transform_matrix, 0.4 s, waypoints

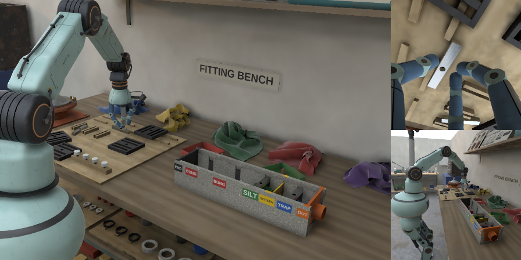R 540 250 50, 0 0 -100, -100 3 0, 20, tips 0 -34 146, 9 5 147, -8 5 147. Base. Camera -472 -834 616, 76 54 -37, 59 -81 2
matrix: -0.032 -0.999 -0.003 0.540 -0.999 0.032 -0.003 0.250 0.003 0.003 -1.000 0.050; gripper: 0.020; thumb: 0.000 -0.034 0.146; index: 0.009 0.005 0.147; middle: -0.008 0.005 0.147
base: 0.000 0.000 0.000

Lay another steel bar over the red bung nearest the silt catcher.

matrix: -0.032 -0.999 0.008 0.539 -0.999 0.032 0.001 0.251 -0.001 -0.008 -1.000 0.026; index: 0.008 0.005 0.147
